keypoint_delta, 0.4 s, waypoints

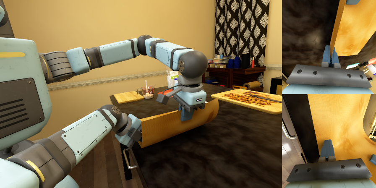R -16 294 473, 59 73 34, 64 -68 36, 0. L 129 200 443, -7 97 23, -29 -24 92, 2. Camera 310, -2 24 97, 99 10 0

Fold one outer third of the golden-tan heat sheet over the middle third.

R502508500498502499498502499 L476493583534510389531492397
